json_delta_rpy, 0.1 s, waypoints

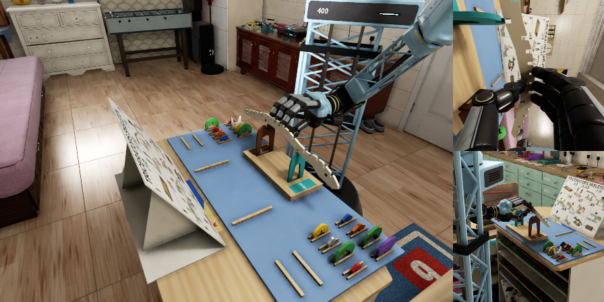R 526 -63 958, 81 -58 -7, 4 -7 100, 7, tips 0 -15 173, 30 13 176, 0 15 176, -30 16 176. Base. Camera 1263 129 1348, -74 -38 -56, -46 89 -1

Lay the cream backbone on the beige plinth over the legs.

{"arm": {"position": {"x": -1.2, "y": 1.0, "z": -0.5}, "rotation": {"roll": 0.1, "pitch": -1.2, "yaw": 0.5}, "grip": 0.00, "thumb": {"thumb_x": 0.0, "thumb_y": 14.2, "thumb_z": -7.6}, "index": {"index_x": 0.0, "index_y": -6.9, "index_z": -3.2}, "middle": {"middle_x": 0.0, "middle_y": -5.8, "middle_z": -2.9}, "ring": {"ring_x": 0.0, "ring_y": -8.5, "ring_z": -3.2}}, "base": {"forward": 0.4, "left": 0.0, "turn_left": 0.0}}
